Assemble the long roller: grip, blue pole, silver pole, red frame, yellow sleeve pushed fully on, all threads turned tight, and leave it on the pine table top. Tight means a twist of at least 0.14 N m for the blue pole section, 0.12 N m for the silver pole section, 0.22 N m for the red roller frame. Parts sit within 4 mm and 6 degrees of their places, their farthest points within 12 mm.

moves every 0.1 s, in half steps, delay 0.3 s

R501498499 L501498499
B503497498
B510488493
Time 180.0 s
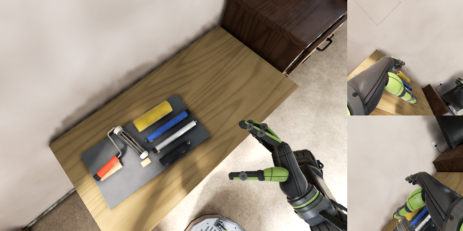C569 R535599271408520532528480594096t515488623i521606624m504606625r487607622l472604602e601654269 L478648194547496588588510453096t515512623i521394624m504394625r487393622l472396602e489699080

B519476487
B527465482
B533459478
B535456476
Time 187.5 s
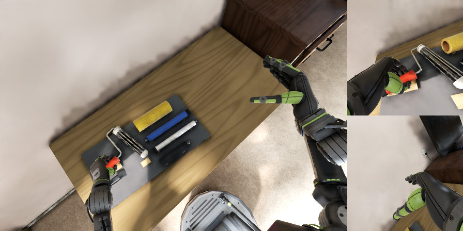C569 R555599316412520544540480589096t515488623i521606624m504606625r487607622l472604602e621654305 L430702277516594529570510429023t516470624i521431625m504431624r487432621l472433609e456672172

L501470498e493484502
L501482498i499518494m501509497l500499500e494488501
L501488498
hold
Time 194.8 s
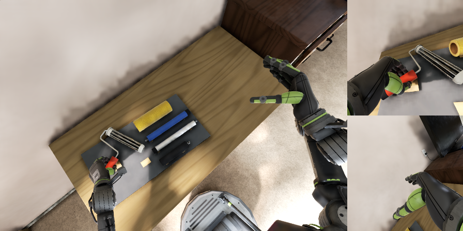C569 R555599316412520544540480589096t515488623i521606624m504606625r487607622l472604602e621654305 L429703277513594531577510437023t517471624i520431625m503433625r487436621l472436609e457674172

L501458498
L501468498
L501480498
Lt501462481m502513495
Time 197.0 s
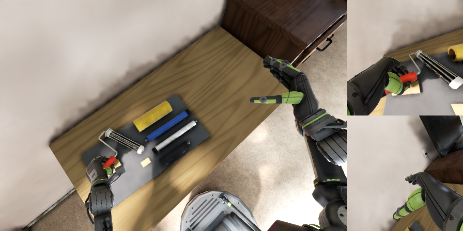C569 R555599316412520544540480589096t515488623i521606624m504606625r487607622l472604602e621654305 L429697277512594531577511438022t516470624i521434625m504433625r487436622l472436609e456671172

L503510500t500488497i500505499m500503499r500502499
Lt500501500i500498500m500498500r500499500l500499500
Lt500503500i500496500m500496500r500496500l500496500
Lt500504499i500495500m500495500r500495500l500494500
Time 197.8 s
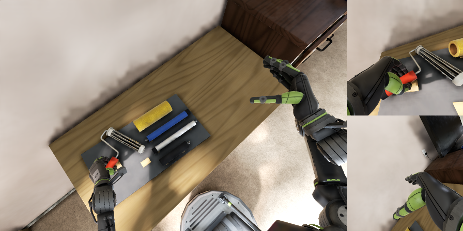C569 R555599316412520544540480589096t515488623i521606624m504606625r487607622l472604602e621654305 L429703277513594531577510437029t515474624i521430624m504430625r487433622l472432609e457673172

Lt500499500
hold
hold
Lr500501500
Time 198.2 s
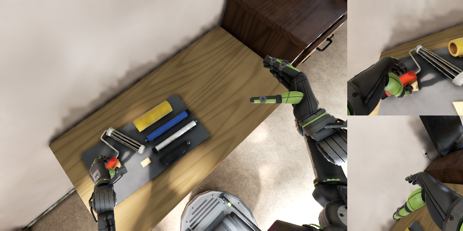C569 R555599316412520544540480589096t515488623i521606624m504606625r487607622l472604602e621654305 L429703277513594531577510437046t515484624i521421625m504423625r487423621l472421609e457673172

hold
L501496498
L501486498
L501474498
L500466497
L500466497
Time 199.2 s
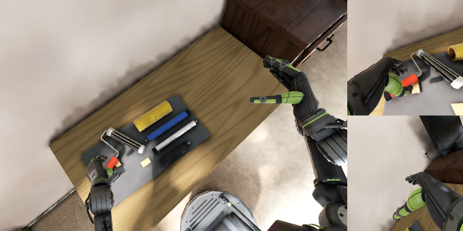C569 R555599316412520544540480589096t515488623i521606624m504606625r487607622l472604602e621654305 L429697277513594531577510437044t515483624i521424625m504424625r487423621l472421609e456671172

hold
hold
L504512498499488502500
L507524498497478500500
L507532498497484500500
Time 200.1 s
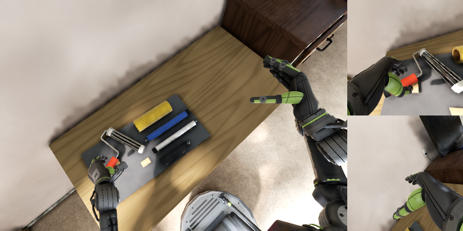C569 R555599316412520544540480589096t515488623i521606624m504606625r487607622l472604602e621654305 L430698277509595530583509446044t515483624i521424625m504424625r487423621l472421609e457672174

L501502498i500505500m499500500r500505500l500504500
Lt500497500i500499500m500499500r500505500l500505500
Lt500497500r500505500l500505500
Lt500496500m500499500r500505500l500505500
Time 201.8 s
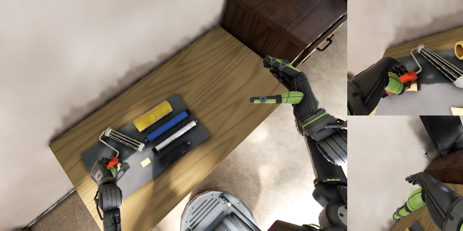C569 R555599316412520544540480589096t515488623i521606624m504606625r487607622l472604602e621654305 L430703276509595531584509447023t516470624i521432625m504432624r487434622l472434609e458674173

L500472500
L501460498
L501456498
L500460497
L501468498
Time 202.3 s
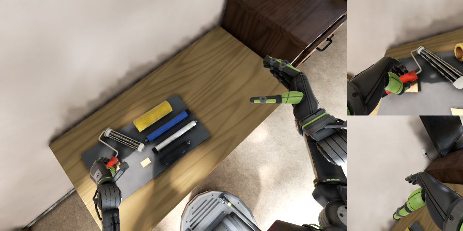C569 R555599316412520544540480589096t515488623i521606624m504606625r487607622l472604602e621654305 L429701277509595531584509447023t516470624i521432625m504432624r487434622l472435609e457673173

L501480498
L501490498
Lt502462481m501512496
hold
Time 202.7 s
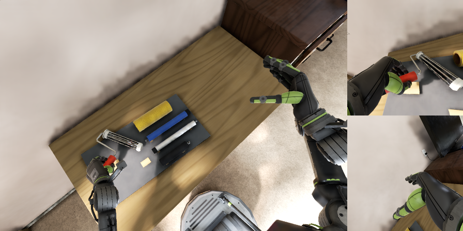C569 R555599316412520544540480589096t515488623i521606624m504606625r487607622l472604602e621654305 L430692277509595530584509447022t517470624i521433625m504432624r487435621l472435609e455670174

hold
L502508497
L502520497
L501526498
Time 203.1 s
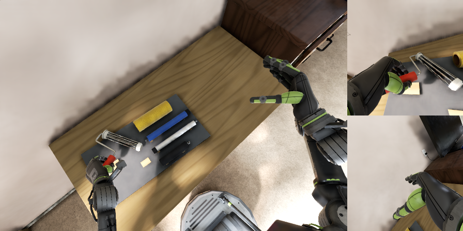C569 R555599316412520544540480589096t515488623i521606624m504606625r487607622l472604602e621654305 L430692277509595530584509447021t517469624i521434625m504432625r487435621l472435609e455669175

L501526498
L501528498t501462481
L501528498
L501524498
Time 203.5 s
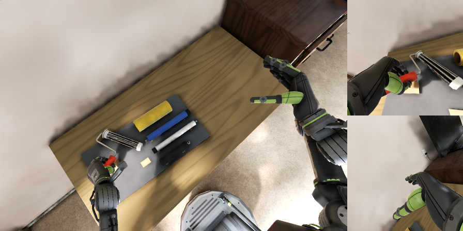C569 R556599316412520544540480589096t515488623i521606624m504606625r487607622l472604602e621654305 L430695277508595531584510447021t517470624i521434625m504432625r487435621l472435609e456671174

L501518498t505481489i500514495m500506499l500504500
Lt504494497i500507498m499499501r500496501l499500500
Lt501517507i500492502m499490503r500488502l500491500
Lt500533508i500483502m500484503r500484502l501488500
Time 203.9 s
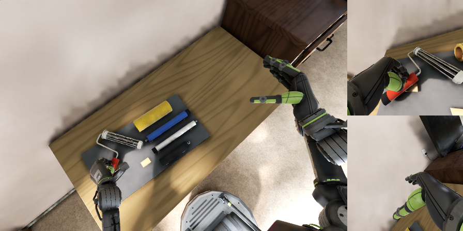C569 R555599316412520544540480589096t515488623i521606624m504606625r487607622l472604602e621654305 L430701277509595531584510447000t515448615i520443622m505442621r488440620l472435609e457674173

Lt500536508i500483502m500484502r500487501l500488500
Lt499538506m500491501l500493500
Lt497535504
Lt498518501
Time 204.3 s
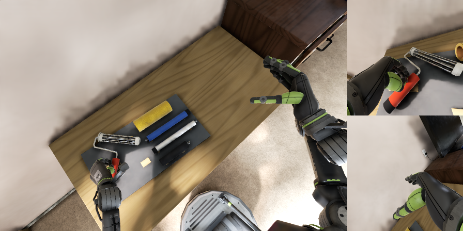C569 R555599316412520544540480589096t515488623i521606624m504606625r487607622l472604602e621654305 L429701276508595531584510447004t517454618i521435624m504433624r488430622l472428610e457674173

Lt499498500
Lt500490500
Lt500490500
hold
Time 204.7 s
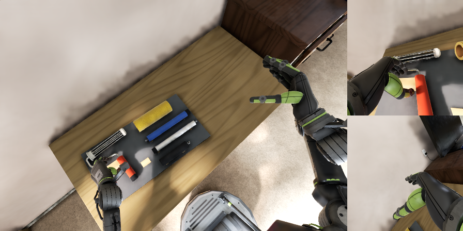C569 R555599316412520544540480589096t515488623i521606624m504606625r487607622l472604602e621654305 L430703277509595531584509447054t515494624i521424625m504424625r488423622l472421610e458674173

hold
hold
hold
L500486497
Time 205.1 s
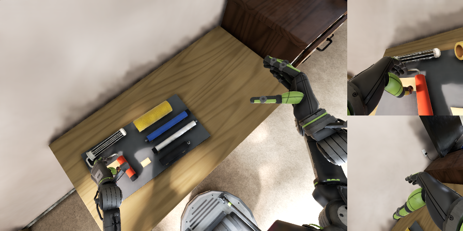C569 R555599316412520544540480589096t515488623i521606624m504606625r487607622l472604602e621654305 L430702277509595531584509447044t515483624i521424625m504424625r488423622l472421610e458674173

L500474497
L500466500
L500466500
L501468498
L501474498
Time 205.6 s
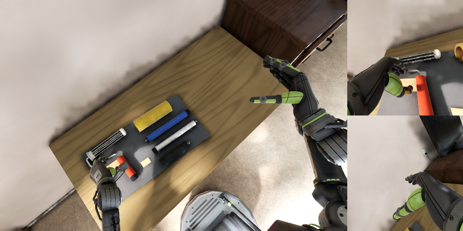C569 R555599316412520544540480589096t515488623i521606624m504606625r487607622l472604602e621654305 L430700276509595531584509447044t515483624i521424625m504424625r488423622l472421610e457673173

L501482498
hold
hold
L500498497
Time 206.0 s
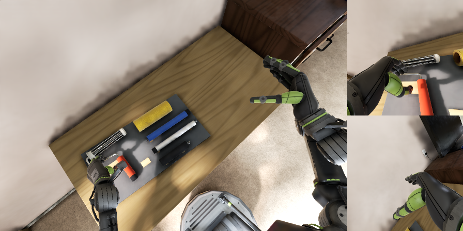C569 R555599316412520544540480589096t515488623i521606624m504606625r487607622l472604602e621654305 L430694277509595530584509447044t515483624i521424625m504424625r488423622l472421610e456671174

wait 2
L508500499500484500500e501500508
L514502501502470501500
L516502502503464502500
L517504500502462501500
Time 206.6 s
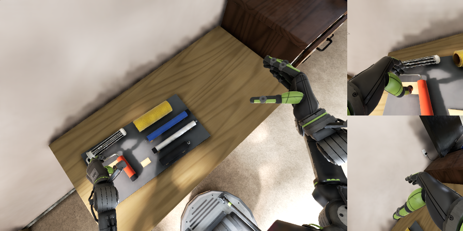C569 R555599316412520544540480589096t515488623i521606624m504606625r487607622l472604602e621654305 L430693277509595531584509447044t515483624i521424625m504424625r488423622l472421610e456671175

L517504500503462500500
L516502502503462500500
L516504502502462501500
L516504502502462501500
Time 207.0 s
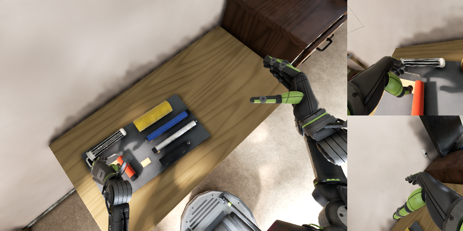C569 R556599316412520544540480589096t515488623i521606624m504606625r487607622l472604602e621654305 L432694277500595532595510470044t515483624i521424625m504424625r488423622l472421610e458673179

L516504502502464501500e522500541
L516502502502464501500e521496543
L514504501503462500500
L514506501501462498500
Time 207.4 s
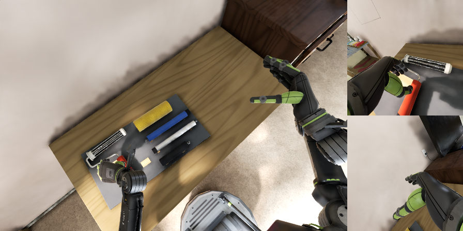C569 R555599316412520544540480589096t515488623i521606624m504606625r487607622l472604602e621654305 L435695278491594533599511496044t515483624i521424625m504424625r488423622l472421610e464676188

L514504501500462500500
L516504502502462501500
L516504502502464501500
L513506502502466501500
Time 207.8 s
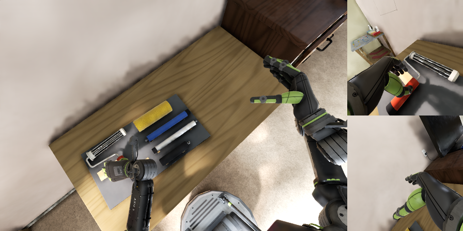C569 R556599316412520544540480589096t515488623i521606624m504606625r487607622l472604602e621654305 L438697278482594530596511524044t515483624i521424625m504424625r488423622l472421610e469676197

L510516500502474501500
L506526499501484498500t500496500i500505500m500505500r500505500l500503500
L502528497501492498500
L500522497t500496500i500505500m500505500r500505500l500503500
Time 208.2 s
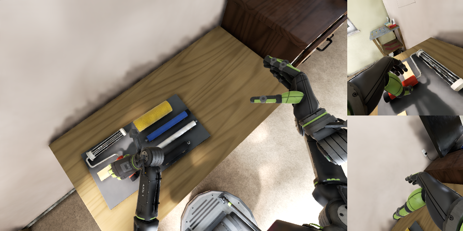C569 R556599316412520544540480589096t515488623i521606624m504606625r487607622l472604602e621654305 L441698279474593524586511550044t515483624i521424625m504424625r488423622l472421610e476675207

L501512498t500496500i500505500m500505500r500505500l500503500
L501502498500500500500t500496500i500505500m500505500r500505500l500503500
Lt500496500i500501500m500501500r500505500l500504500
Lt500496500m500499500r500505500l500504500
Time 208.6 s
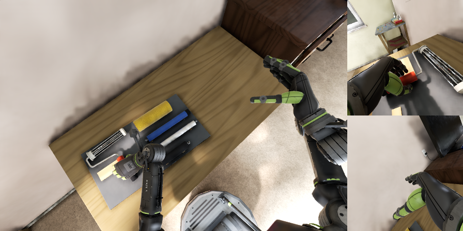C569 R556599316412520544540480589096t515488623i521606624m504606625r487607622l472604602e621654305 L442704279471593521579511560035t515479624i521429625m504429625r488428622l472424610e479676208

Lt500500499i500501500m500501500r500506500l500506500
Lt501484496i499510498m500506499r500503499l500508500
Lt503469488i499519494m500510496r500506498
Lt505458481i499523491m500512495r500507498
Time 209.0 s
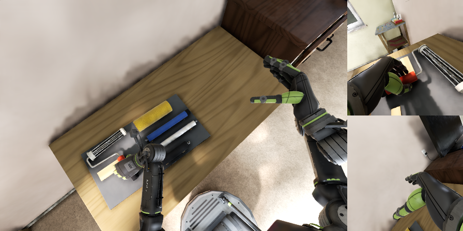C569 R556599316412520544540480590096t515488623i521606624m504606625r487607622l472604602e621654305 L443704279471593521579511560029t515476624i521431626m504431625r488434622l472429610e480676209

Lr500507498
Lt505459481i499523491m501512495l500502500
L498498496500502500500t504462483i499522492m501512496r501507498
L492494487502510494500t503465485i500520493m501511496
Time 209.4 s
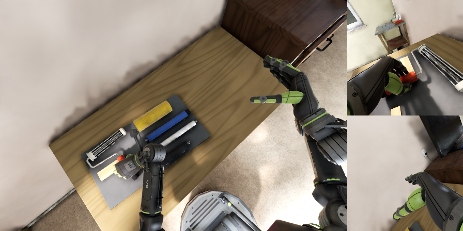C569 R556599316412520544540480589096t515488623i521606624m504606625r487607622l472604602e621654305 L443704279471593521579511560023t515473624i521435625m503434625r487436622l472436610e480676209

L486490475505518489500t503467487i500519494m501509497r501506498e465508457
L484488468505524489500t502469488i500518494
L484490468504528491500t501470488i500517494m500508497
L485492469502528494500t501470489i500516495r500504499
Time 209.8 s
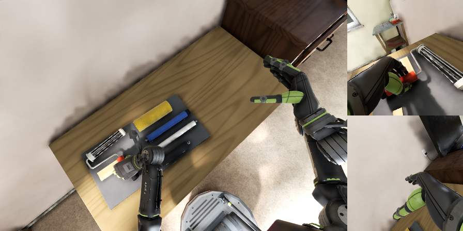C569 R556599316412520544540480590096t515488623i521606624m504606625r487607622l472604602e621654305 L442704278475594524583508555023t516473624i521435625m504435625r488437622l472438610e478677207

L488496472500530497500t501471489
L490498473501530498500t500471490i499515495m501507498
L493498472501530498500
L496498472501530498500
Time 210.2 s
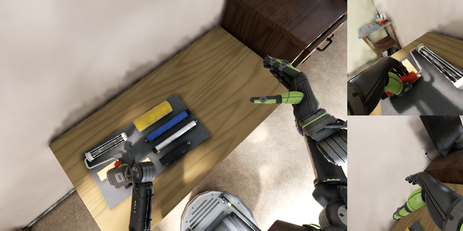C569 R555599316412520544540480590096t515488623i521606624m504606625r487607622l472604602e621654305 L439702271485594530593503537023t516474624i521435625m504435625r487437622l472438610e470679194

L497498473500530497500t500472490
L499498477500530497500
L501498478502530497500
L503498480502530497500t499472490
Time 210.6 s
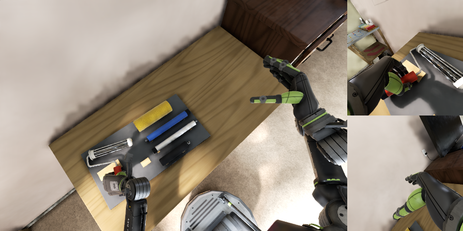C569 R555599316412520544540480590096t515488623i521606624m504606625r487607622l472604602e621654305 L437702266493594533599502515024t516474624i520435625m504435625r487437622l472438610e465681182

L505498479500532497500e483490453
L509500481498530499500e483488455
L509500481500530500500
L512502484503530502500
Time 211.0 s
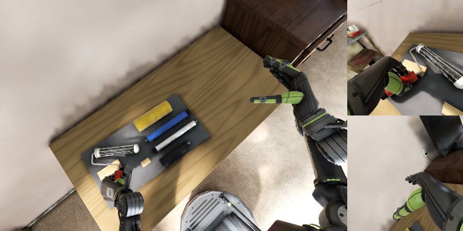C569 R555599316412520544540480589096t515488623i521606624m504606625r487607622l472604602e621654305 L438702262502594534600500492024t516474624i520435625m504435625r487437622l472438610e462681171

L512506484504528505500
L509508487505522506500
L507506490505516506500
L505504494
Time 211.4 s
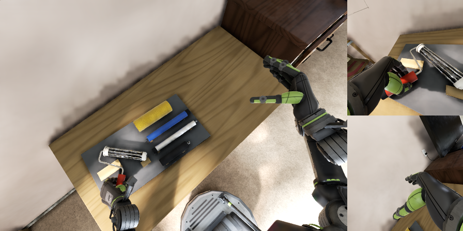C569 R555599316412520544540480589096t515488623i521606624m504606625r487607622l472604602e621654305 L440703258508594534595502470024t516474624i520435625m504435625r487437622l472438610e459679161

L504504498499502502500t498479493i500511497m500505498r501503499
Lt499493498i500504499m500502499r500501500
L501504498t500501500i500499500m500499500r500499500l500499500
Lt500503500i500497500m500497500r500497500l500496500
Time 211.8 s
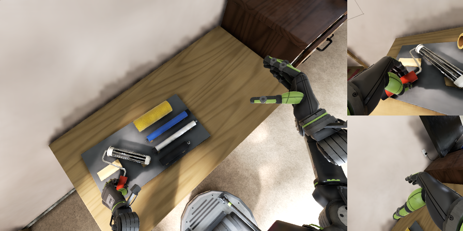C569 R556599316412520544540480589096t515488623i521606624m504606625r487607622l472604602e621654305 L441704257508593536592507461024t516474624i520434625m504435625r487437622l472438610e459679154

Lt499504500i500495500m500495500r500494500l500494500
Lt498510500i500489500m500489500r500489500l500484500
Lt498508500m500492500r500489500
L501496498t499504500i500496500l500491499
